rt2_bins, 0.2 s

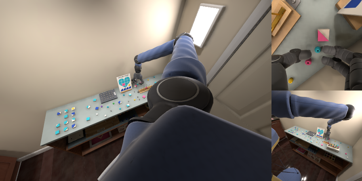R 531 -841 33, 4 -8 -100, 99 12 3, 24, tips 0 -24 159, 15 22 160, -15 22 160. Base. Head -58 48. Camera 95 -79 879, 35 -57 -75, -85 -52 0

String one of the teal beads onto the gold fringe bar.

0 128 125 115 134 132 128 215 128 128 128 128 128 128 128 128 128 128 128 128 128 128
